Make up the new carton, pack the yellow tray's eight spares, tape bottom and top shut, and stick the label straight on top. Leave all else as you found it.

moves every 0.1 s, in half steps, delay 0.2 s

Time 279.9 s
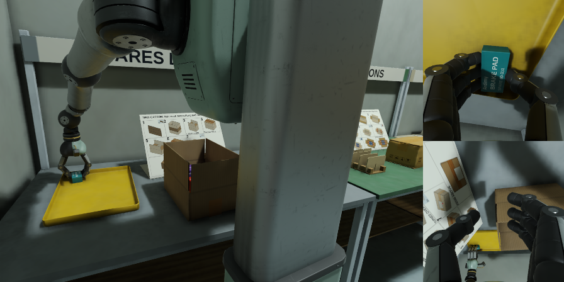C514 R520539499484598492545500411040t500471645i523528647m500528647r477528647e603461492 L362601474500600500417500444030t500524645i523477646m500477647r477477647e408496420

hold
L502484494m500520493
L505442494
L513404493500498500500
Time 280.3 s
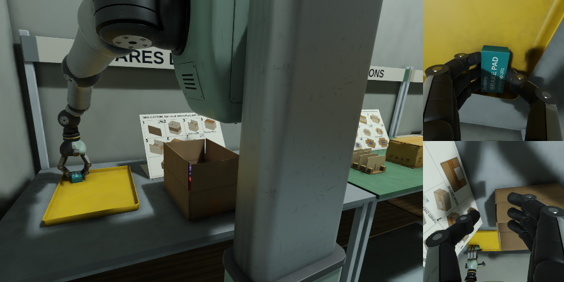C514 R520539499484598492545500411040t500471645i523528647m500528647r477528647e603461492 L362600474500600500417500445030t500524644i523477647m500477647r477477647e407494420

L537396489
L559404484e451418450
L572410484e466428457
L579418485498510499500e478440467
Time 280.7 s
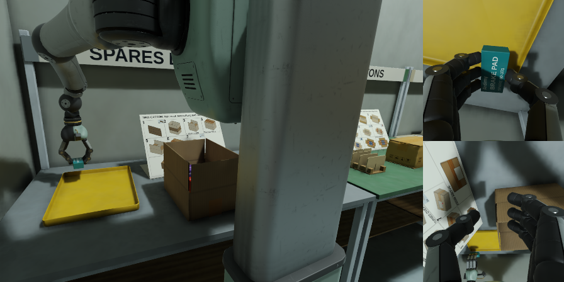C514 R520539499484598492545500411040t500471645i523528647m500528647r477528647e603461492 L368580473499600500417500444030t500524644i523477647m500477647r477477647e394475409

L588432484498542499500e486450473
L596444483498572499500e494452482
L600454481498588499500e502456494
L603456481498594499500e507460501
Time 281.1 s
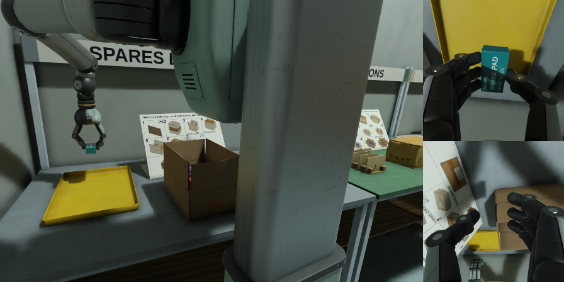C514 R520539499484598492545500411040t500471645i523528647m500528647r477528647e603461492 L387564470499600500404500471030t500524644i523477647m500477647r477477647e389462401

L603458481500596500500e510458503
L603458481500594500500
L603458481500594500500
L603460481500590500500
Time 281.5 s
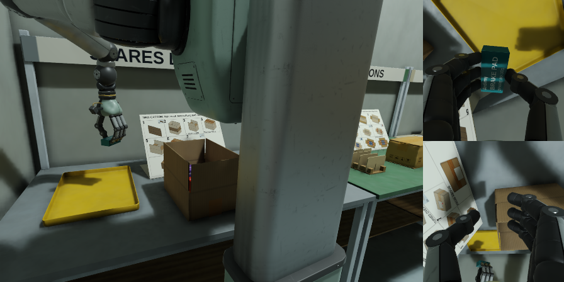C514 R520539499484598492545500411040t500471645i523528647m500528647r477528647e603461492 L409555466500600501409499542030t500524644i523477647m500477647r477477647e391453400

L603466481499580502500
L606474481497562500500
L606486481498532499500e534480538
L606496481
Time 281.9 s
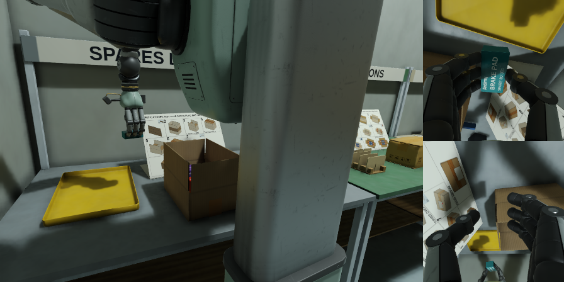C514 R520539499484598492545500411040t500471645i523528647m500528647r477528647e603461492 L432548463499600500449500586030t500524644i523477647m500477647r477477647e396446405

L606498481
L607500479
L607502479
L607502479
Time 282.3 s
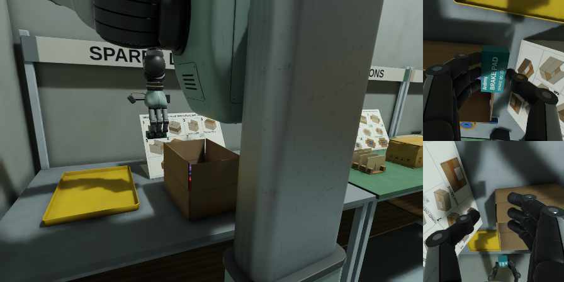C514 R520539499484598492545500411040t500471645i523528647m500528647r477528647e603461492 L456548459500600500452499588030t500524644i523477647m500477647r477477647e404445415

L606502481e564500555
L606502481
L606502481
L593500481
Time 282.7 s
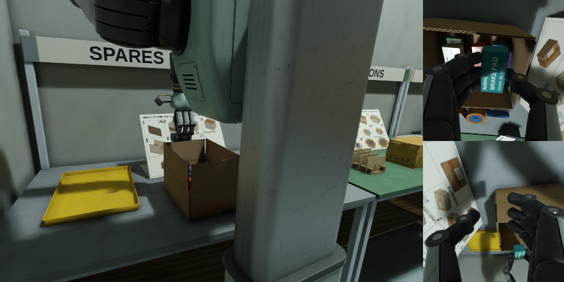C514 R520539499484598492545500411040t500471645i523528647m500528647r477528647e603461492 L479548455500600500452500588030t500524644i523477647m500477647r477477647e418445427

L551500488
L513498493
hold
hold
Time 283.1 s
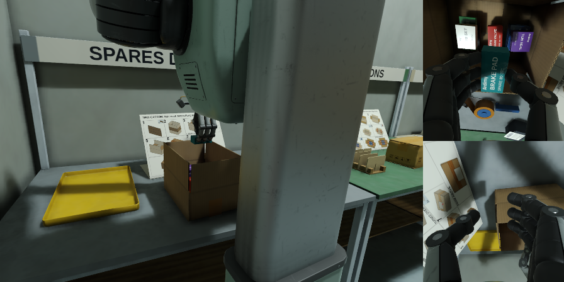C514 R520539499484598492545500411040t500471645i523528647m500528647r477528647e603461492 L493549453500600500452500588030t500524644i523477647m500477647r477477647e428446433

hold
L501546498
L500594500
L498612499e514572524
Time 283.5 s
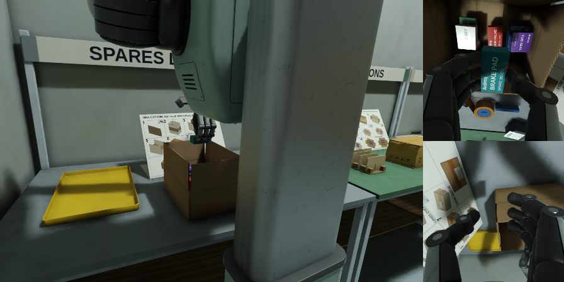C514 R520539499484598492545500411040t500471645i523528647m500528647r477528647e603461492 L492552453500600500452500588030t500524644i523477647m500477647r477477647e428449434

L497608497e519568521
L497590497
L498570496
L498552496
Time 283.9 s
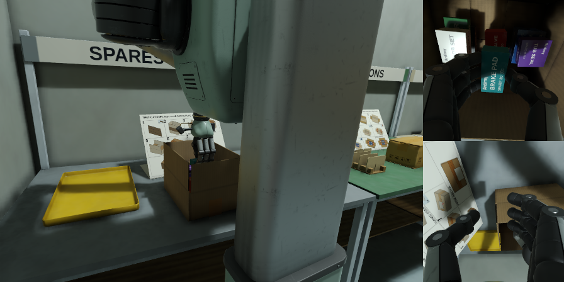C514 R520539499484598492545500411040t500471645i523528647m500528647r477528647e603461492 L492576453500600500452500588030t500524644i523477647m500477647r477477647e431464438

L500536497
L500518497t500471487i500518494r500517495
hold
hold
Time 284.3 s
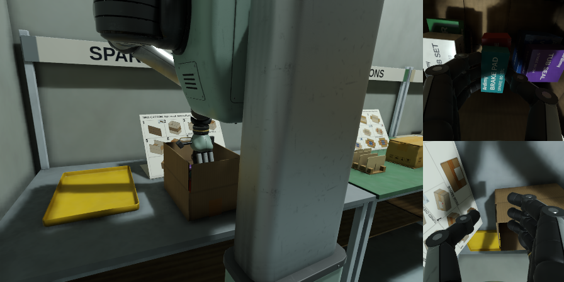C514 R520539499484598492545500411040t500471645i523528647m500528647r477528647e603461492 L492584453500600500452500588030t500524644i523477646m500477647r477477646e432470439

Lt500478491i500513496m500515495r500513496
Lt500492498i500505499m500505499r500504499
Lt500501500i500499500m500499500r500499500
hold
Li500499500m500499500r500499500
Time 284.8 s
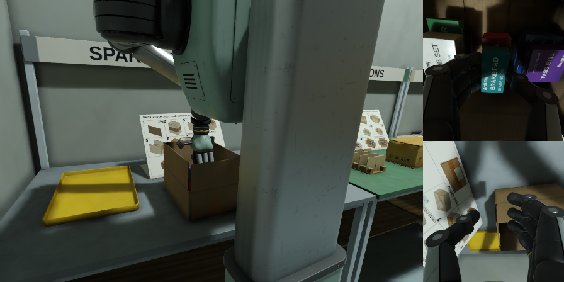C514 R520539499484598492545500411040t500471645i523528647m500528647r477528647e603461492 L492584453500600500452500588031t500526645i523477646m500477647r477477646e432470439

Lt500500499i500499500m500499500r500499500
Lt500502500i500497500m500497500r500497500
Lt500507500i500493500m500492500r500493500
Lt500509500i500493500
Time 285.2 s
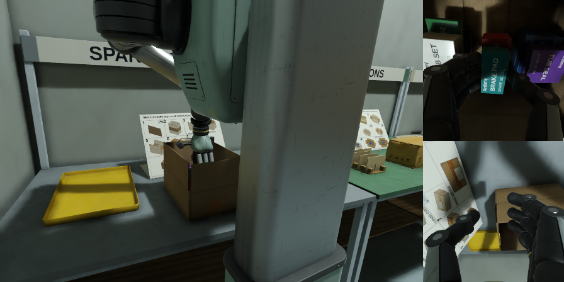C514 R520539499484598492545500411040t500471645i523528647m500528647r477528647e603461492 L492584453500600500452500588035t500527644i523474647m500474647r477474647e432470439

Lt500506500i500495500
Lt500502500i500498500m500499499
hold
hold
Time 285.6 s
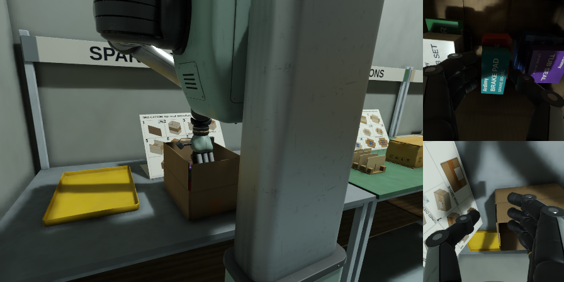C514 R520539499484598492545500411040t500471645i523528647m500528647r477528647e603461492 L492584453500600500452500588048t500534645i523468647m500468646r477468647e432470439

hold
L498492499
L498462499
L500428497
L499410494
L499410494
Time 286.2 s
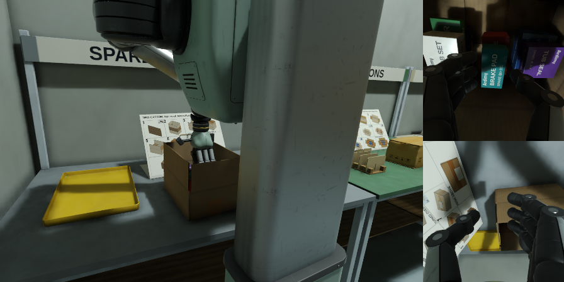C514 R520539499484598492545500411040t500471645i523528647m500528647r477528647e603461492 L492576453500600501452500588048t500534645i523468647m500468646r477468647e430465438

L500410497e494436485
L500410497e494436482
L500412497e494440479
L501418496
